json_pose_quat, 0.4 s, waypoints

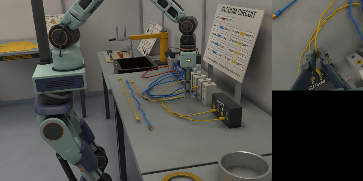R 506 -242 104, -1 0 -100, 30 95 0, 10. Base. Camera 92 -1393 564, 16 93 -34, 98 -19 -5
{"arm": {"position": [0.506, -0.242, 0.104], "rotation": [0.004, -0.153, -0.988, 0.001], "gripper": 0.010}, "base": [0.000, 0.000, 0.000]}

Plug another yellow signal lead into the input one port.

{"arm": {"position": [0.568, -0.257, 0.054], "rotation": [-0.001, -0.002, -1.000, 0.002], "gripper": 0.000}}
